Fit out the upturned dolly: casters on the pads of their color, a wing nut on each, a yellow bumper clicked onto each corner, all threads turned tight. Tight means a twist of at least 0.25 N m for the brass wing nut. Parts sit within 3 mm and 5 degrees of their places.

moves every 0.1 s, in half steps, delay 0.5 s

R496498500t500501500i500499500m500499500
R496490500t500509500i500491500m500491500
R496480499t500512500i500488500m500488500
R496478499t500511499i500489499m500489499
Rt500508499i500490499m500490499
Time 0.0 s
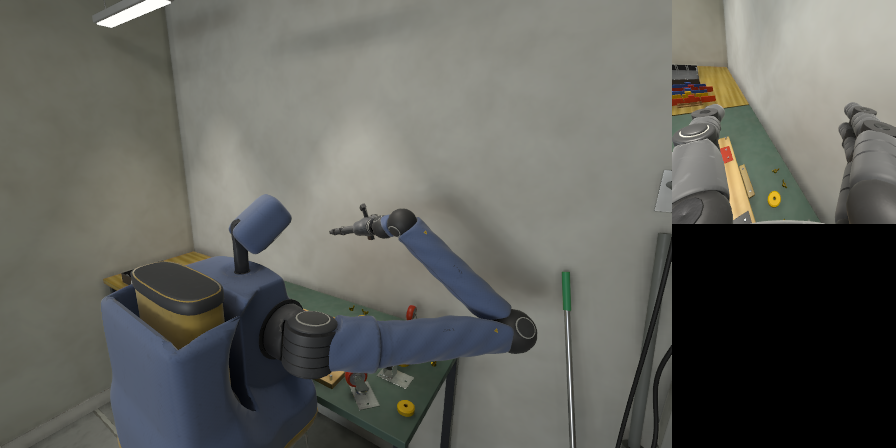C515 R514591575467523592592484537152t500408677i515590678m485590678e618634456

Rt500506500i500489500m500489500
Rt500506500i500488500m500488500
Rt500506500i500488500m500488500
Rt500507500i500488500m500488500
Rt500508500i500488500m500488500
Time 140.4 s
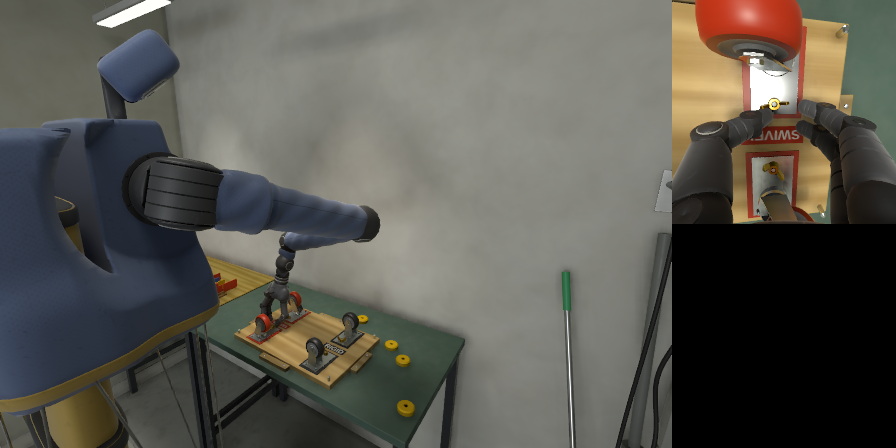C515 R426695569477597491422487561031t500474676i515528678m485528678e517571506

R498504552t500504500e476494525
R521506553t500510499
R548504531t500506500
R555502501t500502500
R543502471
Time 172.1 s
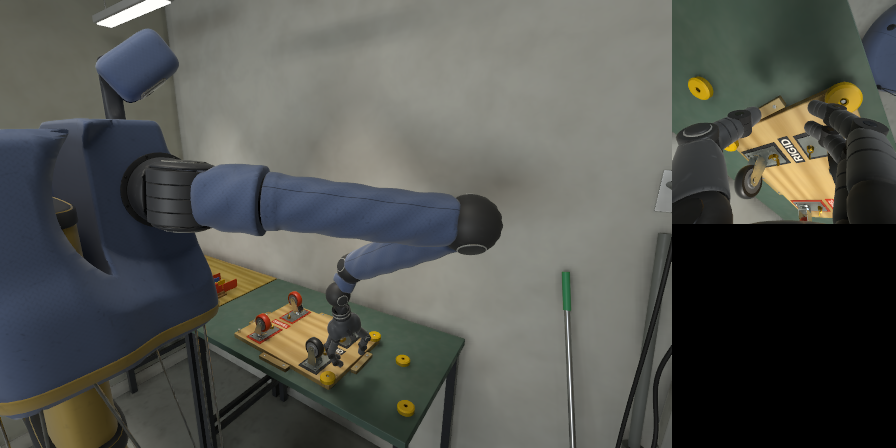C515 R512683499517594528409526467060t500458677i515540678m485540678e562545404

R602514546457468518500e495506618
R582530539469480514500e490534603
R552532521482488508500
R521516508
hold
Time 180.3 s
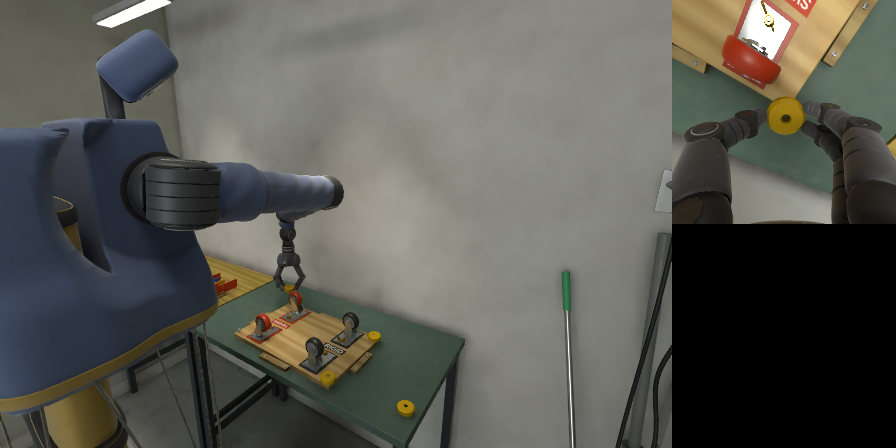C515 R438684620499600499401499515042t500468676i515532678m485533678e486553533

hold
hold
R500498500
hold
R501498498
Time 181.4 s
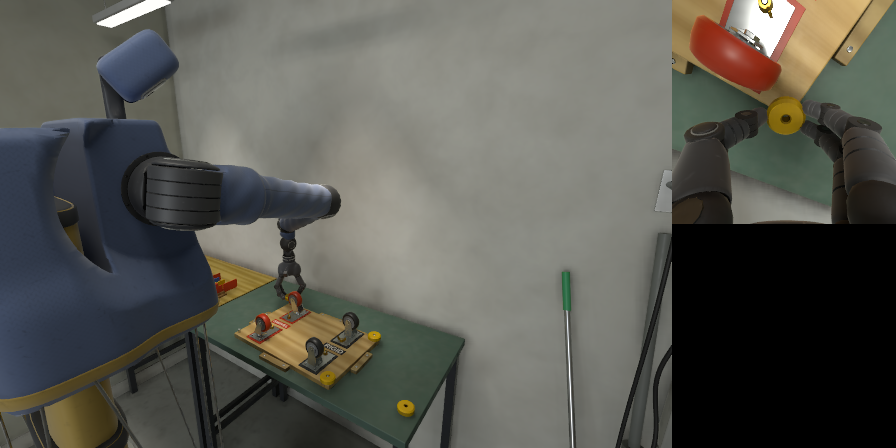C515 R439690620500600500401500515042t500468676i515532678m485533678e485557533

R496522499
R499520497
R499514497
R499508497
hold
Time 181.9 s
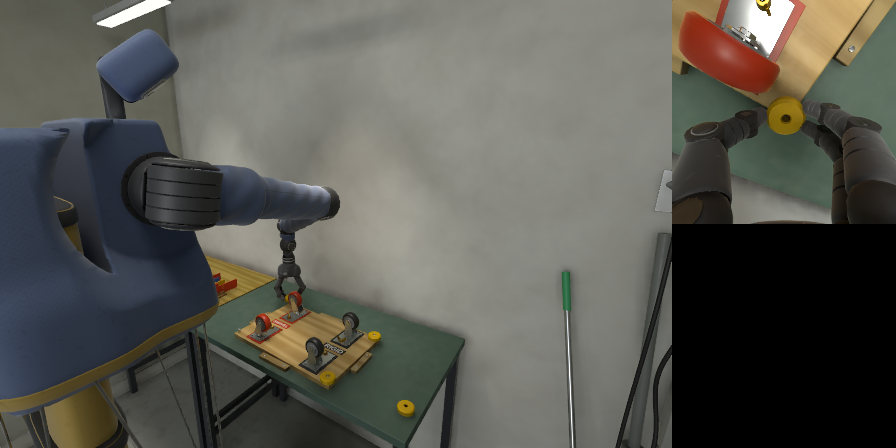C515 R438693620500600500401500515042t500468676i515532678m485533678e484559533

hold
hold
R496506499
R496516499
R497524497
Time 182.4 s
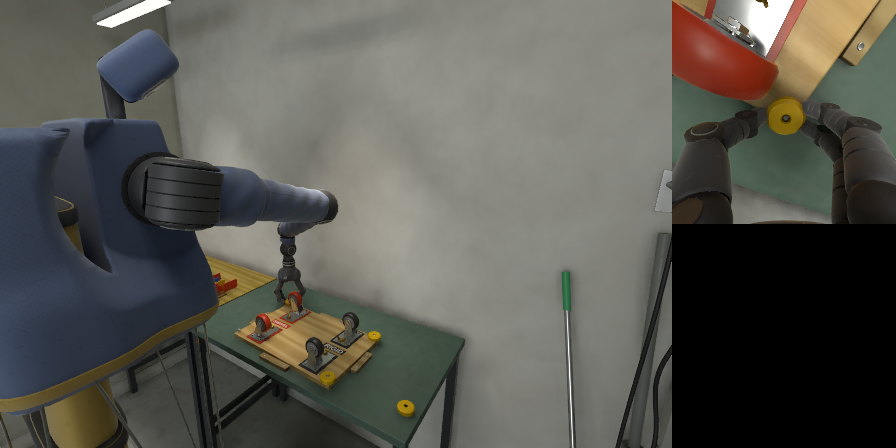C515 R438697621500600500401500515042t500468676i515532678m485533678e483562533

R497530497t500529489i500476492m500474492
R497532497t500530489i500477493m500475493
hold
R497516497
R497500497
R497494497
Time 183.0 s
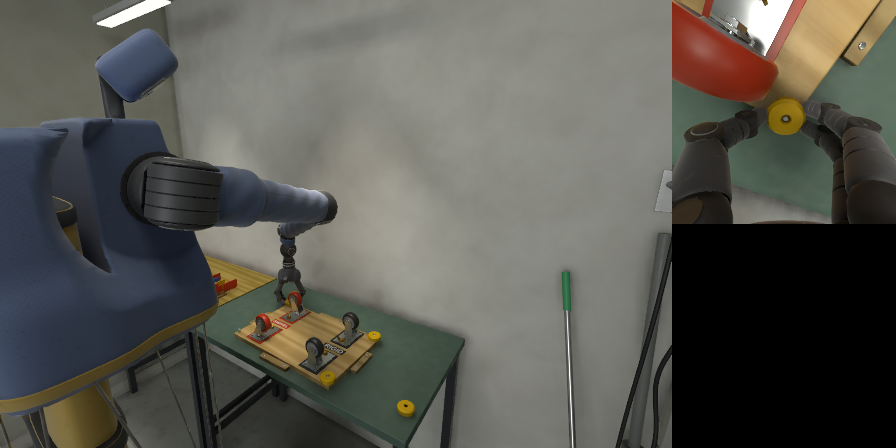C515 R438698621499600501401499515042t500468676i515532677m485533678e482563533

R497490497
R497488497e496490505
R497490497
hold
hold
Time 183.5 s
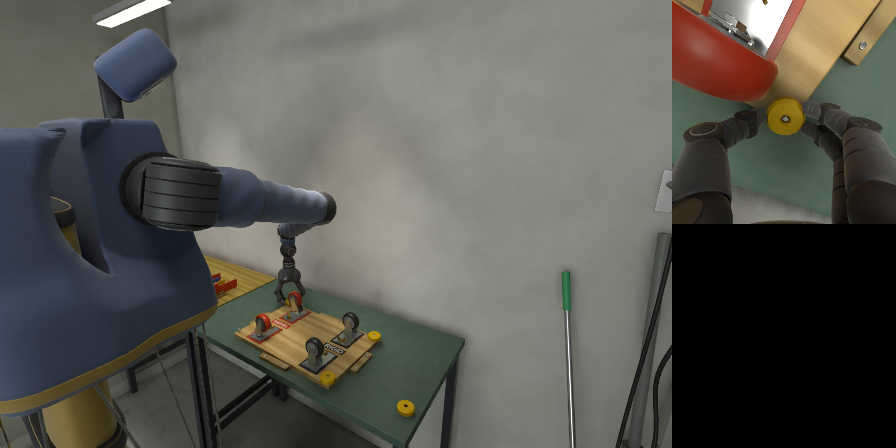C515 R438697621499600500401499515042t500467676i515532677m485533678e482563533

R497494497t500516495i500488497m500487497
R497496497t500501500i500499500m500499500
Rt500499500i500501500m500501500
R499496497t500498500i500503500m500503500
R499496497t500497500i500504500m500504500
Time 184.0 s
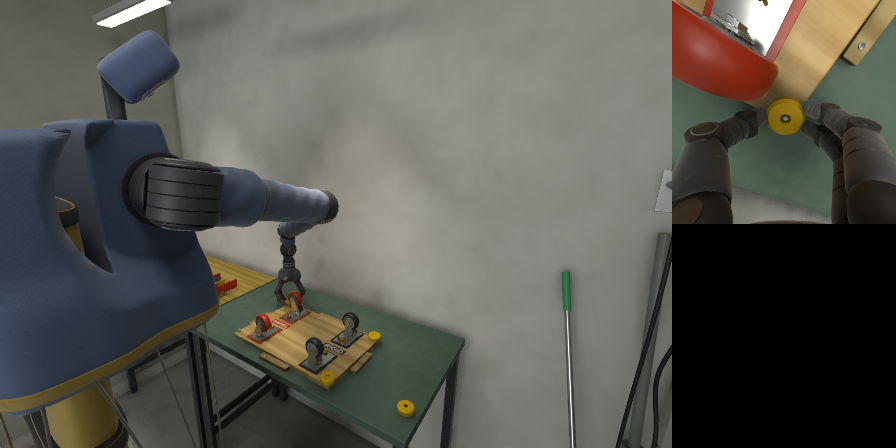C515 R438697621499600500401499515043t500467676i515532677m485533678e483562533

R498488499t500495500i500505500m500505500
R498452499
R501414498500498500500t500496500i500504500m500503500
R509388488
R517384472503496499500e559424479
R536402443508488496500
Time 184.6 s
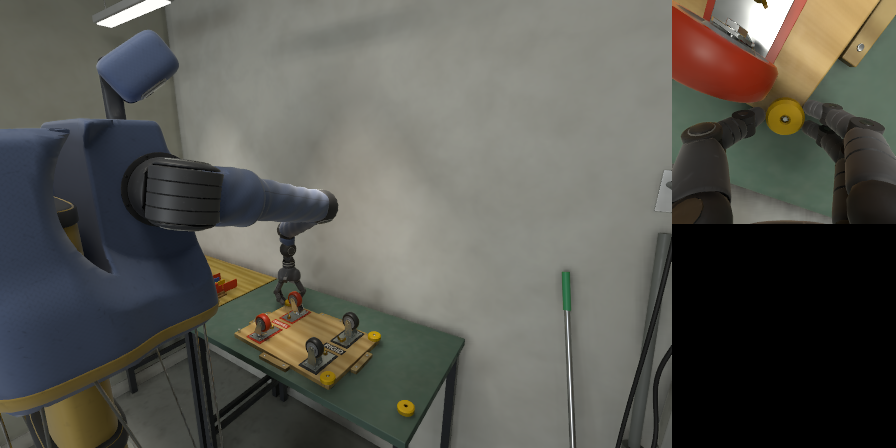C515 R438696620500600500401499515052t500462677i515536678m485538678e483561533

R551430419512480496500
R564456402519472494500
R566472396525466490500e622460400
R568484391526462486500e614462395
R569490389527460484500
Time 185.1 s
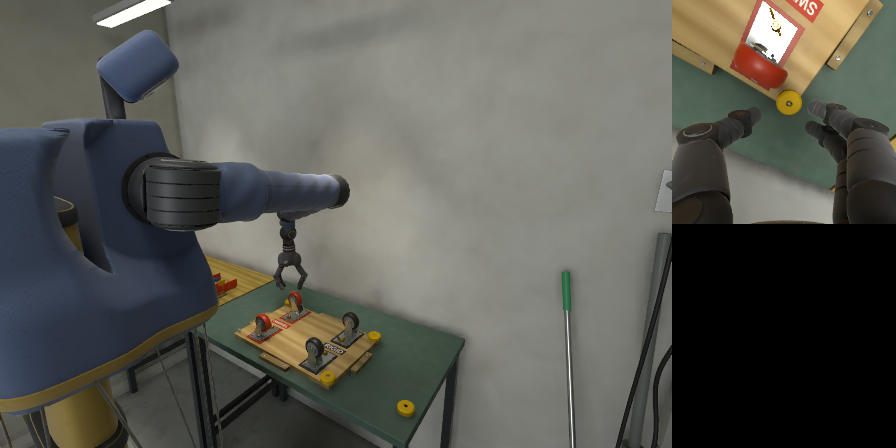C515 R442671615501600504401501510059t500459676i515540678m485540678e498544528

R571496388527458480500
R569500387527460478500e595490371
R567500393524462477500
R566500396522464476500
R565502400518464475500e572510356
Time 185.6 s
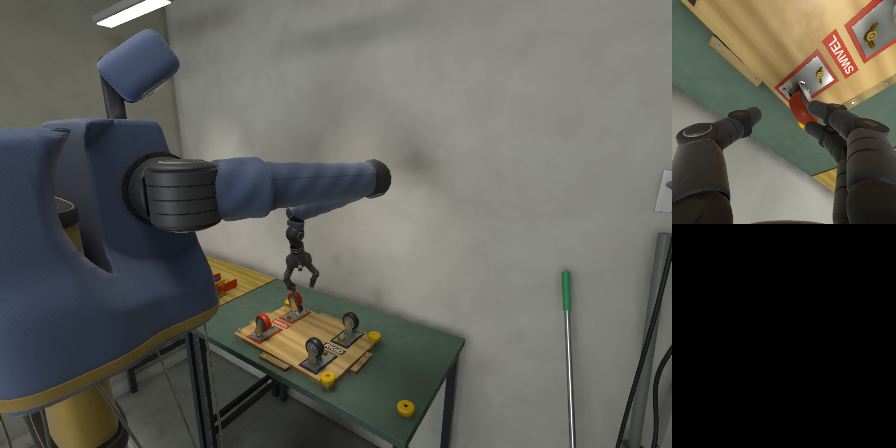C515 R461664589506596527403512481059t500458676i515540678m485540678e529533502

R568500397513466475500e565504347
R569498395507464475500e556496342
R569496395500464477500e544490341
R569500393496464477500e540490340
R571500394494464476500e529492336
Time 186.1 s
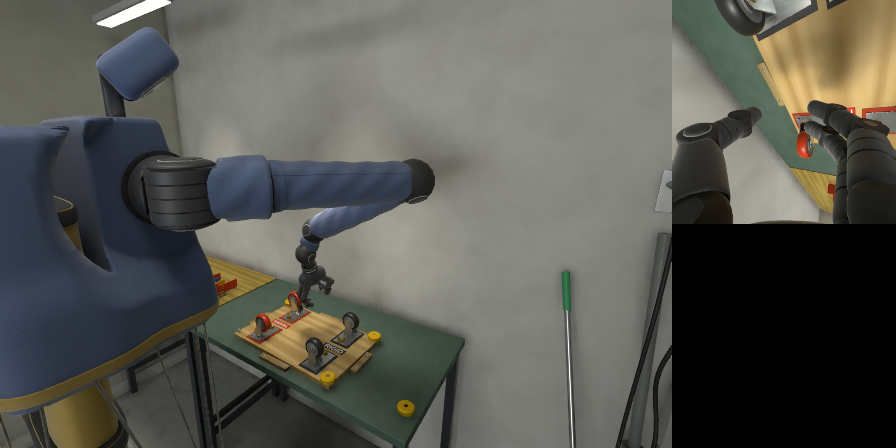C515 R479664561512586550419538455059t500458676i515540678m485540678e550532468

R573496395489462477500e518480342
R571496394485462477500e509476354
R570496396479464482500e500466372
R569498400473464486500e495482376
R571500400468462488500e491514369
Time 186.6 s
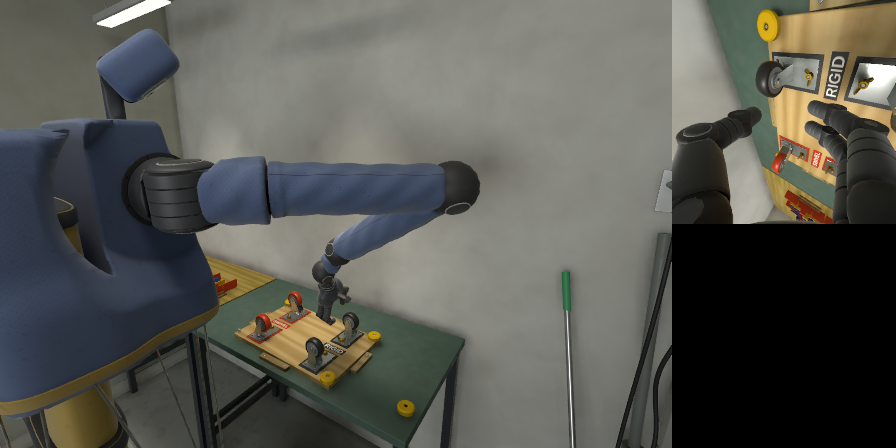C515 R499664534514582555448553433059t500458676i515540678m485540678e562530428

R572502399466462489500e484536370
R574504397463460491500e481546389
R575510395462458494500e484528422
R574520397463460497500
R572526403464460499500
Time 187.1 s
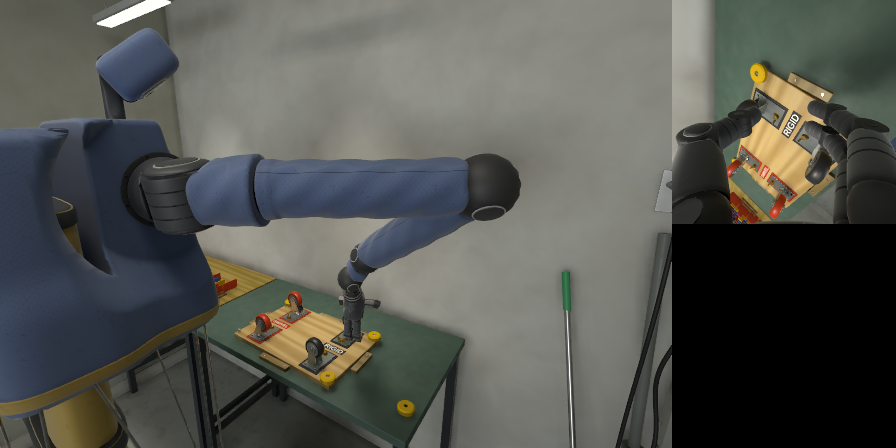C515 R518664507510590543482544412059t500458676i515540678m485540678e562526393

R567540405466462500500
R562560414471468502500
R550576427478478502500e505514521
R533588452485486501500
R516576474
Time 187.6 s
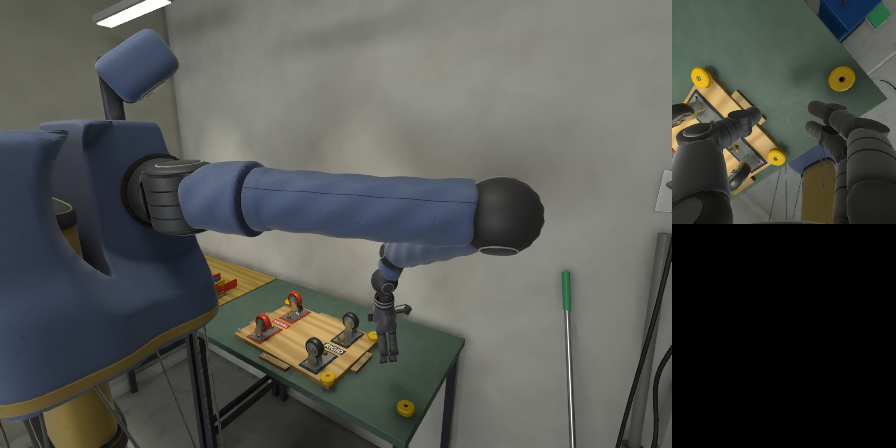C515 R538669479503599517519516403059t500458676i515540678m485540678e558531373

R504540489
hold
hold
hold
hold
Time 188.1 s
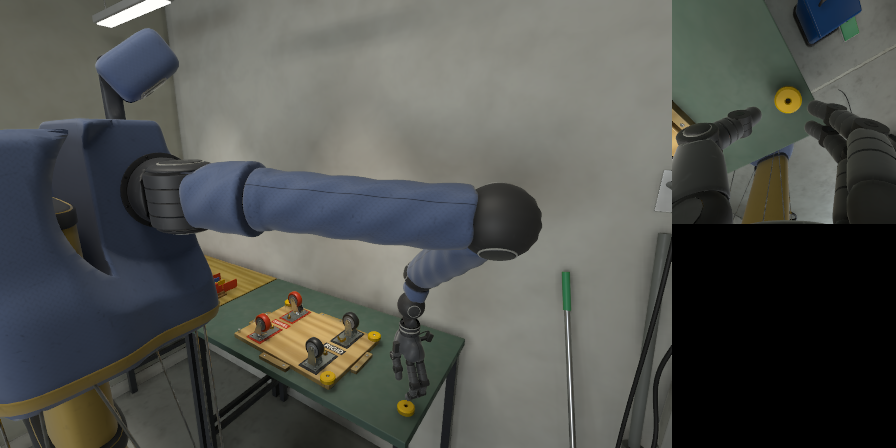C515 R549689463499600500537501407059t500458676i515540678m485540678e559535377

hold
R497498501
hold
R496496500
hold
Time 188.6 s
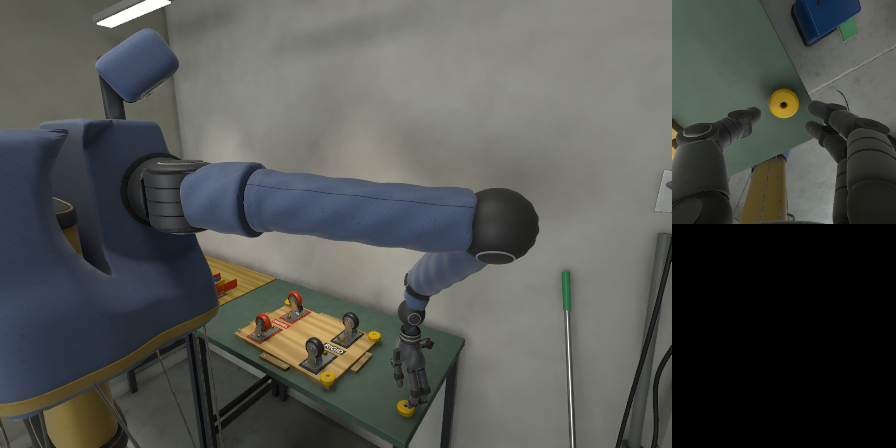C515 R549690463500600500536501407059t500458676i515540678m485540678e559536377

hold
R496520500500498500500e500518504
R496540500e499538508
R496548499t500505499i500497500m500496499e498544506
R498542499t500502500i500498500m500498500e496544500
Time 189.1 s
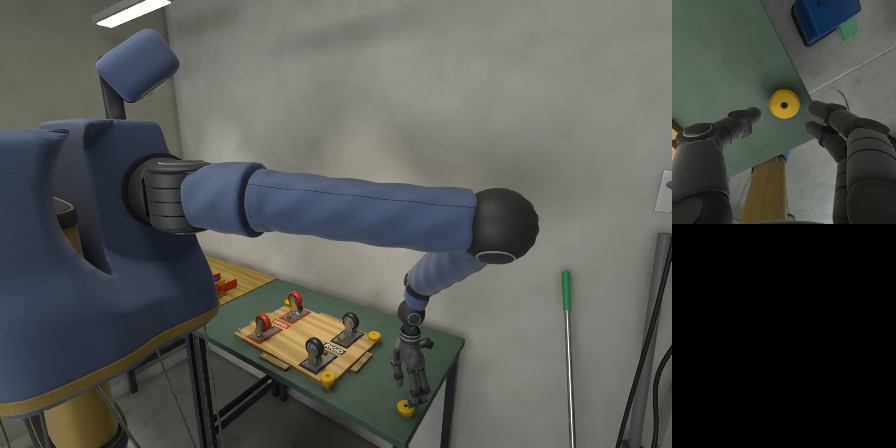C515 R549690463500600500536501407059t500458676i515540678m485540678e559536378

R498532499t500506499i500495500m500495499e496536500
R496520499501500498500t500499500i500499500m500500501e498522506
R497508501
Rt500498501
R496496499
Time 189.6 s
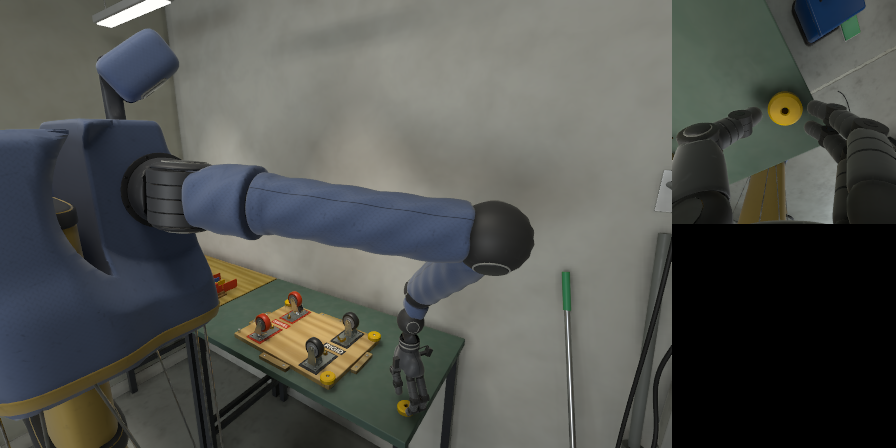C515 R549699463499600500537500407055t500461676i515539678m485538678e559544379

Rt500503500i500496500m500495499
Rt500505500m500494499
Rt500505500i500496500
Rt500505500i500496500m500495500
Rt500499500i500501500m500500501
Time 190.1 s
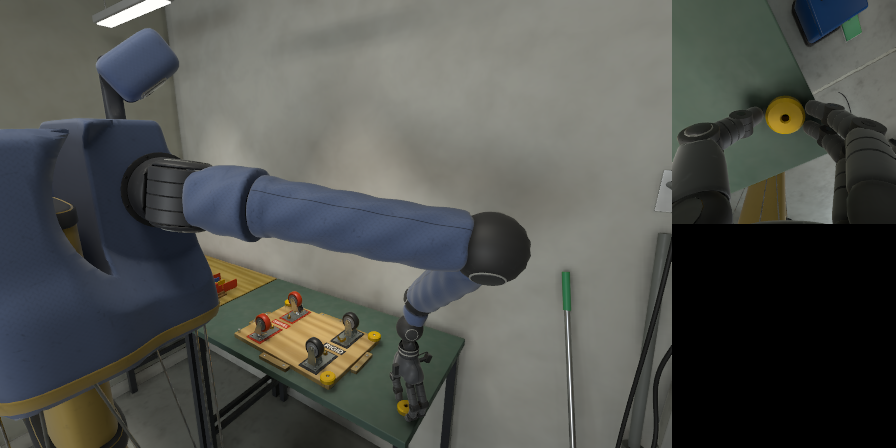C515 R549702463500600500537500407055t500461676i515537678m485538679e559546380

Rt500511497i500492498m500492498
Rt500523493i500483496m500483495
Rt500532488i500476493m500476492
Rt500530489
Rt500530489i500475493m500476493
hold
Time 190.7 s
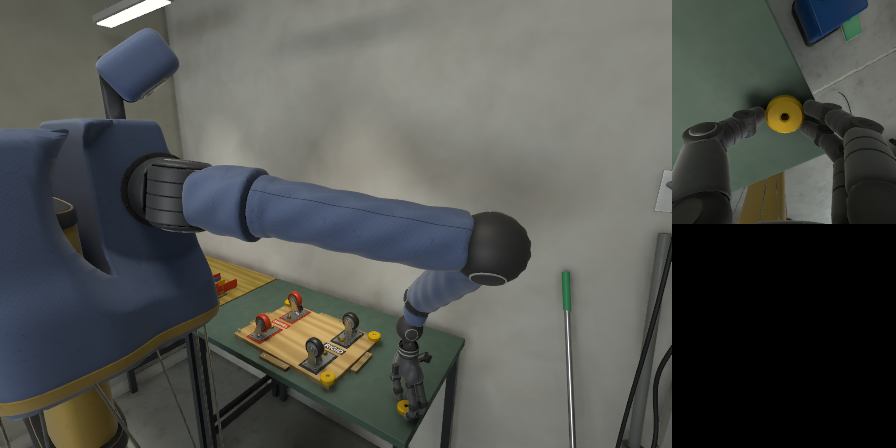C515 R549702463500600500537500407046t500465677i515534678m485533678e558546379

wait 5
R496474499
R496448500
R492424504
R484408509500502500500
R470398519500508500500e498466482
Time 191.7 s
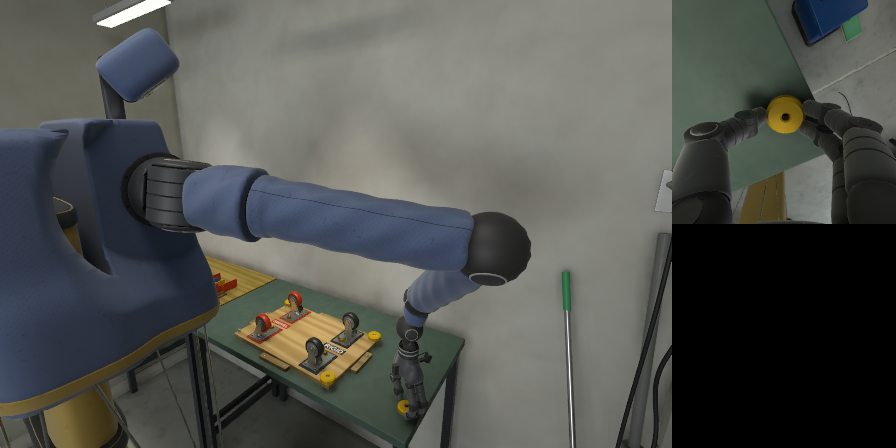C515 R549702463500600500537500407042t500467676i515533678m485532678e559546379

R456396526502516501500e500464489
R433404542504530501500
R417422550506544500500
R404444558508554501500
R396462562509560503500
